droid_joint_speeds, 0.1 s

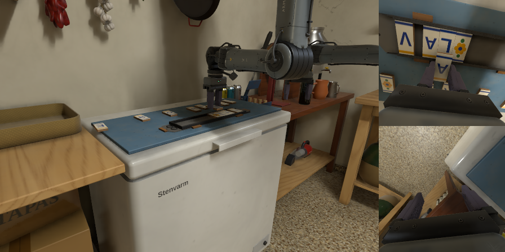R joints 14 -7 -29 80 6 -96 24, 463 -15 64, 0 0 -100, 0 100 0, 94. L joints -10 -4 26 108 5 -96 8, 329 401 51, 0 0 -100, -63 78 0, 34. Torso joints 595. Base. Camera -629 492 271, 95 2 -31, 2 -100 0

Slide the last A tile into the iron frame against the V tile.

[0.00, 0.00, 0.00, 0.00, 0.00, 0.00, 0.00, 0.00, -0.03, 0.16, -0.76, -0.02, 0.14, 0.00, 0.64, 0.68, 0.000, 0.000, 0.000, 0.00]
